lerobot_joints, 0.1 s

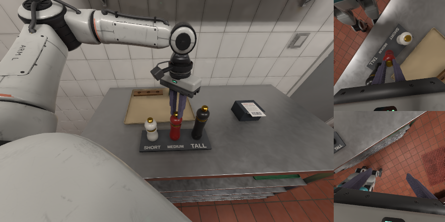R joints -21 126 41 98 -55 98 -150, 396 -351 325, 0 0 -100, 0 -100 0, 128. L joints 122 46 -113 109 111 -84 53, 425 207 186, 0 0 -100, 9 100 0, 23. Torso joints 389. Base. Head 36 43. Camera 137 49 504, 59 43 -68, 59 -81 0
{"right_j1.pos": -20.9, "right_j2.pos": 125.8, "right_j3.pos": 41.0, "right_j4.pos": 98.3, "right_j5.pos": -54.5, "right_j6.pos": 98.4, "right_j7.pos": -149.9, "right_grip.pos": 100, "left_j1.pos": 121.8, "left_j2.pos": 45.9, "left_j3.pos": -112.7, "left_j4.pos": 109.2, "left_j5.pos": 110.6, "left_j6.pos": -84.0, "left_j7.pos": 52.9, "left_grip.pos": 18, "t1.pos": 389.4, "forward.pos": 0.0, "left.pos": 0.0, "turn_left.pos": 0.0, "pan.pos": 35.8, "tilt.pos": 43.1}

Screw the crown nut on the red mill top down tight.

{"right_j1.pos": -20.9, "right_j2.pos": 125.8, "right_j3.pos": 40.9, "right_j4.pos": 98.3, "right_j5.pos": -54.5, "right_j6.pos": 98.4, "right_j7.pos": -149.9, "right_grip.pos": 100, "left_j1.pos": 119.2, "left_j2.pos": 46.7, "left_j3.pos": -109.4, "left_j4.pos": 109.1, "left_j5.pos": 109.3, "left_j6.pos": -85.9, "left_j7.pos": 27.4, "left_grip.pos": 14, "t1.pos": 389.4, "forward.pos": 0.0, "left.pos": 0.0, "turn_left.pos": 0.0, "pan.pos": 35.8, "tilt.pos": 43.1}
